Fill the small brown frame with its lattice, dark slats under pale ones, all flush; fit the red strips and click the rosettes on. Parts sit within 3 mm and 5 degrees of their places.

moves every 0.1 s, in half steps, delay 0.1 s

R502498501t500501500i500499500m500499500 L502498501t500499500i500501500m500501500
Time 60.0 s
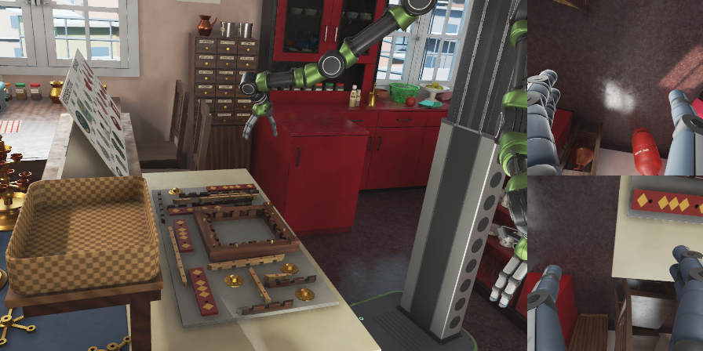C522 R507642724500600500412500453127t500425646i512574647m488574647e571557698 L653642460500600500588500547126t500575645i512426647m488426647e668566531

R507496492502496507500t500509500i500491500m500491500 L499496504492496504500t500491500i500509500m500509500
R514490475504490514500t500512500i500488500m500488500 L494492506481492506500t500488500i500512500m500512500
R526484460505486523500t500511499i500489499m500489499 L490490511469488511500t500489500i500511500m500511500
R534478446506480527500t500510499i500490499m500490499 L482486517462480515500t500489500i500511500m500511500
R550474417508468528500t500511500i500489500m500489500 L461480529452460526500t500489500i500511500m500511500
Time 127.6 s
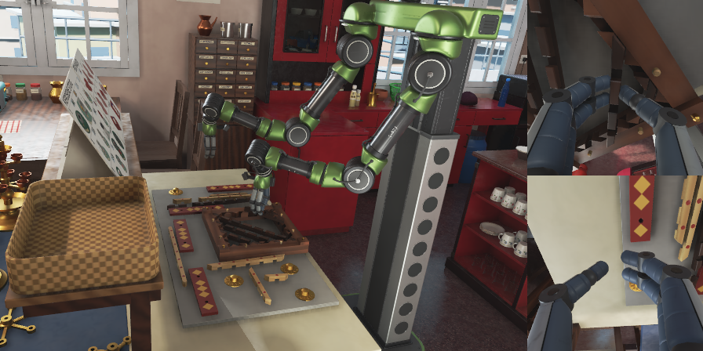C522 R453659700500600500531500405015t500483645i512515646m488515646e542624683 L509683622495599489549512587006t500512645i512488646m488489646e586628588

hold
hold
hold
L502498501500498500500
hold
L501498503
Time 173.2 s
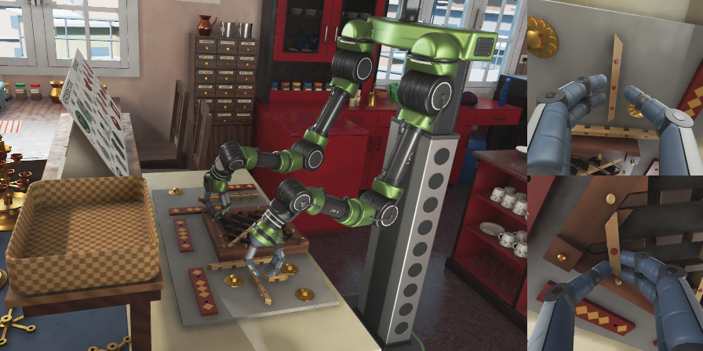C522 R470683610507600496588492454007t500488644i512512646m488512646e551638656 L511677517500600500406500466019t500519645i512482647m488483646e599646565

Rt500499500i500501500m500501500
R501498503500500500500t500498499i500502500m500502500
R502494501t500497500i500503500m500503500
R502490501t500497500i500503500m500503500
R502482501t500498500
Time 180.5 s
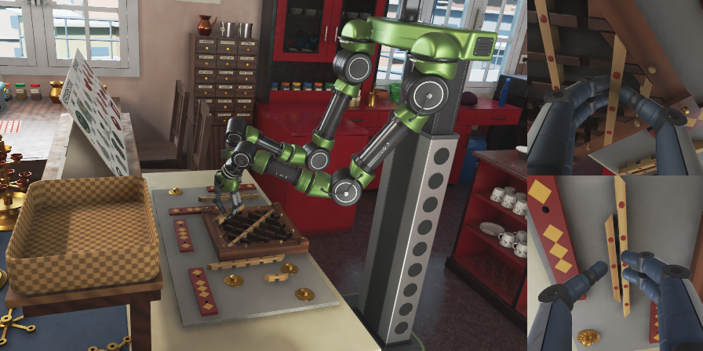C522 R482677673511599494530491405016t500483645i512515647m488515646e562646677 L480679605507600497412508546006t500511644i512488646m488488646e576638585

L503518499
L503518499
L503514499
L503512499
L502508501
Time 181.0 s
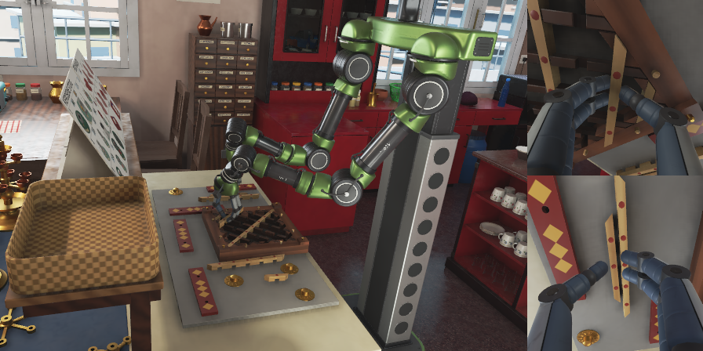C522 R482677673511599494530491405016t500483645i512515647m488515646e562646677 L480683604508600498411508545006t500512644i512489646m488488646e576638585

hold
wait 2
L503500499
L503502499
hold
L503502499
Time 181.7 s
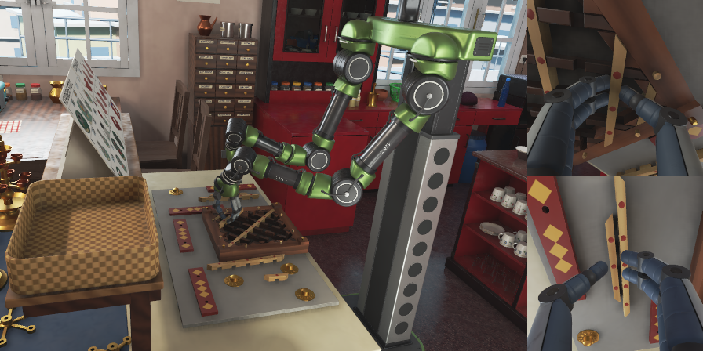C522 R482677673511599494530491405016t500483645i512515647m488515646e562646677 L480684605508600498411508545006t500512644i512489646m488488646e576638585

hold
hold
hold
Lt500488495i500511495m500511495
L503500499501500503500t500496499i500504499m500504499
Lt500501500i500499500m500499500
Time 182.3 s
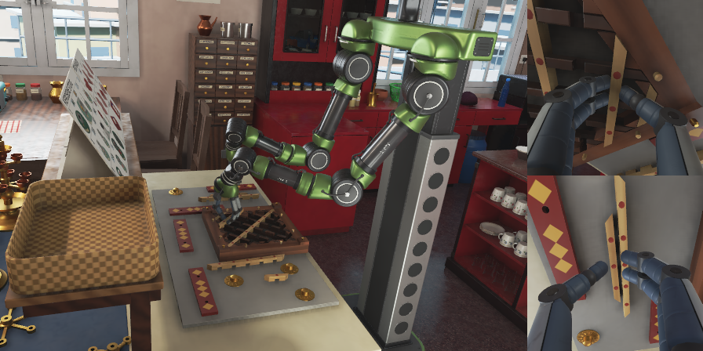C522 R482677673511599494530491405016t500483645i512515647m488515646e562646677 L480684605508600498411508545007t500512644i512488646m488488646e577639585

L503498499500500500500t500502500i500498500m500498500
L502492501t500503500i500497500m500497500
L500488500i500497500m500497500
L500482500
L500478500t500502500i500497500
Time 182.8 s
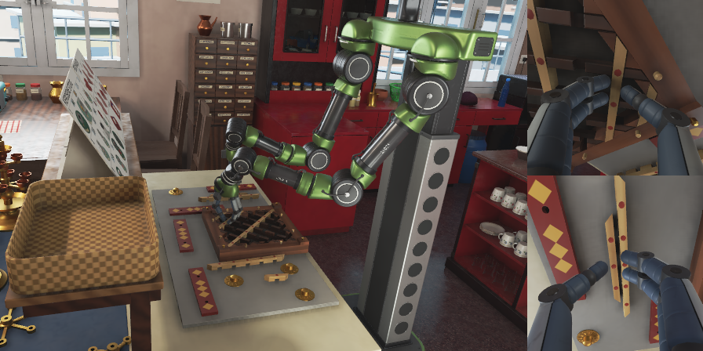C522 R482677673511599494530491405016t500483645i512515647m488515646e562646677 L480683605508600498411508545014t500516645i512485647m488484646e576638585

L494478504503500505500t500502500m500499500
L487482508503500511500t500502500m500499500
L484490510504500514500
L487500508503500511500
L492508506
